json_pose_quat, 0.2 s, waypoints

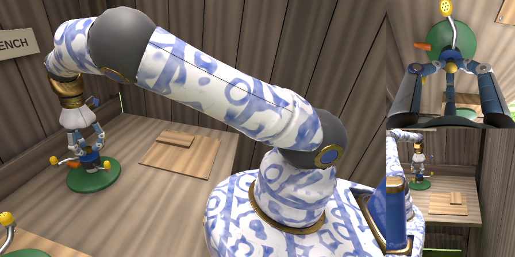R 628 -58 113, 0 0 -100, -91 41 0, 22, tips 0 -19 146, 17 10 146, -16 8 146. Base. Camera 190 354 506, 21 -83 -52, -97 -26 3
{"arm": {"position": [0.628, -0.058, 0.113], "rotation": [0.000, 0.543, -0.840, 0.002], "gripper": 0.022, "thumb": [0.000, -0.019, 0.146], "index": [0.017, 0.010, 0.146], "middle": [-0.016, 0.008, 0.146]}, "base": [0.000, 0.000, 0.000]}

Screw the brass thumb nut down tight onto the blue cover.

{"arm": {"rotation": [0.001, 0.544, -0.839, -0.001], "gripper": 0.008, "thumb": [0.000, -0.012, 0.143], "index": [0.010, 0.006, 0.143], "middle": [-0.009, 0.004, 0.144]}}
